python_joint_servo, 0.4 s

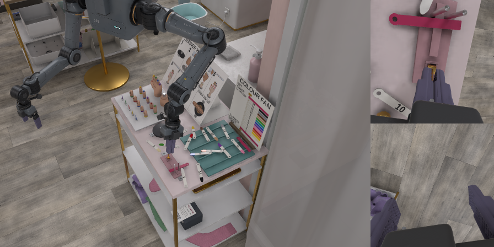R joints 16 0 2 76 -2 -92 0, 526 -261 697, 0 0 -100, 0 -100 0, 94. L joints 84 91 -108 103 -47 -13 158, 415 562 840, 34 8 -94, 82 -51 25, 5. Torso joints 477. Base. Camera 1297 1164 2097, -60 -36 -71, -51 86 0
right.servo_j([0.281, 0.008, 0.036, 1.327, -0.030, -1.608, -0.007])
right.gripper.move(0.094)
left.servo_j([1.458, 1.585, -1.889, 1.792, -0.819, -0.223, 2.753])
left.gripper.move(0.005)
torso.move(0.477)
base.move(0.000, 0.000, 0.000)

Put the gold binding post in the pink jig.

right.servo_j([0.279, 0.008, 0.036, 1.330, -0.030, -1.609, -0.008])
left.servo_j([1.479, 1.423, -1.852, 1.593, -1.066, -0.072, 2.774])
left.gripper.move(0.000)
